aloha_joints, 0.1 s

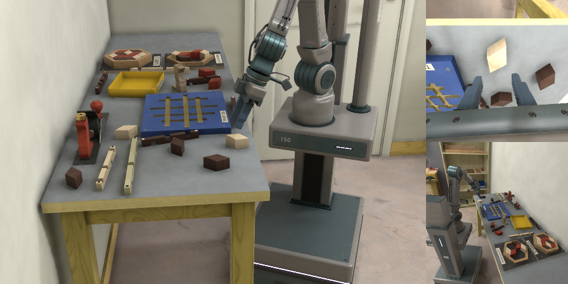R joints 34 8 27 118 -33 44 74, 495 -142 82, 20 -35 -91, 87 49 0, 46. Torso joints 335. Base. Camera 1702 238 648, -84 -31 -45, -34 94 -2
[0.597, 0.147, 0.471, 2.054, -0.574, 0.774, 1.297, 0.42, 0.335, 0.000, 0.000, 0.000]

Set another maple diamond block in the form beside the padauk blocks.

[0.584, 0.161, 0.469, 2.061, -0.592, 0.761, 1.326, 0.42, 0.335, 0.000, 0.000, 0.000]
